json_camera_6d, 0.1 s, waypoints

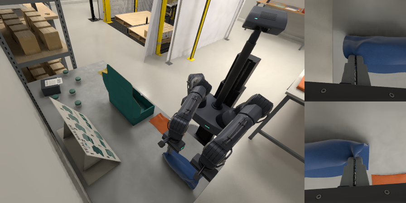R 95 264 869, -10 72 69, -67 -56 49, 2. L 218 360 786, -10 71 69, -66 -57 49, 2. Base. Camera 885, 10 -72 -69
{"right": {"position": [0.095, 0.264, 0.869], "rotation": [-0.738, 0.410, -0.536, -0.667, -0.563, 0.488], "gripper": 0.002}, "left": {"position": [0.218, 0.360, 0.786], "rotation": [-0.740, 0.410, -0.534, -0.665, -0.568, 0.486], "gripper": 0.002}, "base": [0.000, 0.000, 0.000]}

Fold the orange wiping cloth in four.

{"right": {"position": [0.102, 0.267, 0.883], "rotation": [-0.739, 0.410, -0.535, -0.667, -0.561, 0.491], "gripper": 0.000}, "left": {"position": [0.227, 0.363, 0.800], "rotation": [-0.746, 0.402, -0.531, -0.658, -0.570, 0.492], "gripper": 0.000}, "base": [0.000, 0.000, 0.000]}
